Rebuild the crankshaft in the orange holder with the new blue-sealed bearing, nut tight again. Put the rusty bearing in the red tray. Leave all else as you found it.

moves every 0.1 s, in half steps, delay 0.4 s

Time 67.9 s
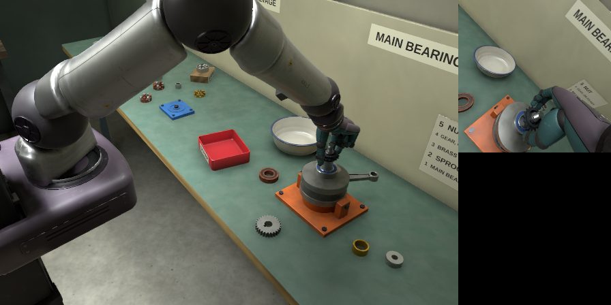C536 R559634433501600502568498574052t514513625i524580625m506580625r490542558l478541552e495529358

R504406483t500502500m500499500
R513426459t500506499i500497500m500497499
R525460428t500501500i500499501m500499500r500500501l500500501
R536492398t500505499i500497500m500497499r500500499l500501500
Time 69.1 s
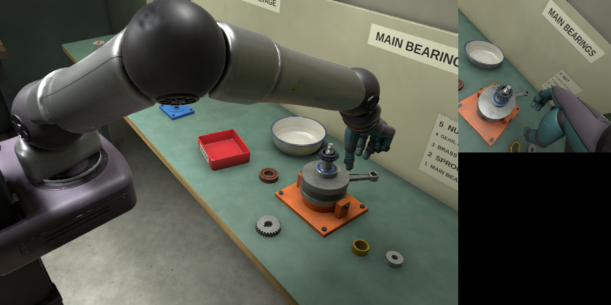C536 R569623410501600501568499574042t515519624i524576625m506576625r490540566l479539560e488537337

R508620471l500500499
R502598481
R500568490
R499536494
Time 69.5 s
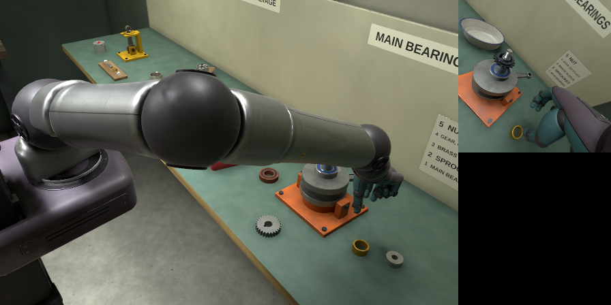C536 R573644398500600500568500574041t515519624i524575625m506575625r490540566l479539560e492552331

hold
hold
hold
hold
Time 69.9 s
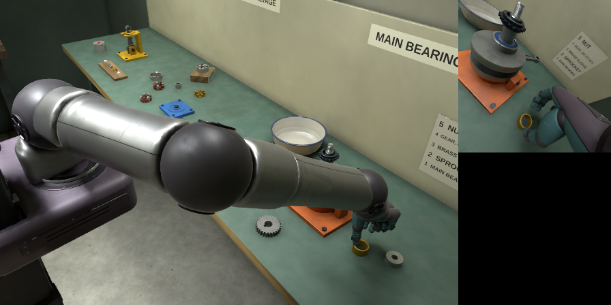C536 R574662394500600500568500574041t515518624i524575625m506575625r490540567l478539559e495565330

R497498500
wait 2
R500512500
R500524500
R500534500
R500532500t500506500i500495500m500495500
R497524500t500503500i500499500m500499500r500500499
